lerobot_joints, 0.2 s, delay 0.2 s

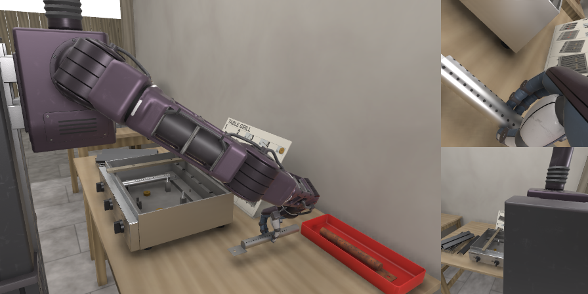R joints 53 30 -79 51 111 -55 -87, 515 -128 26, 0 -1 -100, 2 100 -1, 19, tips 13 23 104, 19 55 105, 6 55 105, -8 34 49, -18 33 44. Torso joints 786. Base. Camera -10 -702 537, 49 81 -31, 86 -51 3
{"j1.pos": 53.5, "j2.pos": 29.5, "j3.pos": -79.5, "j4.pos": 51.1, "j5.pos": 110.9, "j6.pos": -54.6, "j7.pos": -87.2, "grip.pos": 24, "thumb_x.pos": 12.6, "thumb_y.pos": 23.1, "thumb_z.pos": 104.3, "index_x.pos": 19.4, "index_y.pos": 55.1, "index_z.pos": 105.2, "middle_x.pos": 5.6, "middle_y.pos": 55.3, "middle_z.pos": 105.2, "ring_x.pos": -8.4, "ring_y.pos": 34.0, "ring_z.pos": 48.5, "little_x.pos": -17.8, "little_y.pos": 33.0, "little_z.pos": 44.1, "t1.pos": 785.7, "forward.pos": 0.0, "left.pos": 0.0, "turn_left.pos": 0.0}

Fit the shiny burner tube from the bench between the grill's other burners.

{"j1.pos": 61.8, "j2.pos": 44.1, "j3.pos": -84.4, "j4.pos": 81.6, "j5.pos": 99.3, "j6.pos": -44.3, "j7.pos": -47.8, "grip.pos": 6, "thumb_x.pos": 14.7, "thumb_y.pos": 44.3, "thumb_z.pos": 96.9, "index_x.pos": 17.9, "index_y.pos": 43.3, "index_z.pos": 101.5, "middle_x.pos": 5.0, "middle_y.pos": 43.5, "middle_z.pos": 100.2, "ring_x.pos": -8.6, "ring_y.pos": 34.2, "ring_z.pos": 48.3, "little_x.pos": -17.5, "little_y.pos": 33.4, "little_z.pos": 43.8, "t1.pos": 785.7, "forward.pos": 0.0, "left.pos": 0.0, "turn_left.pos": 0.0}
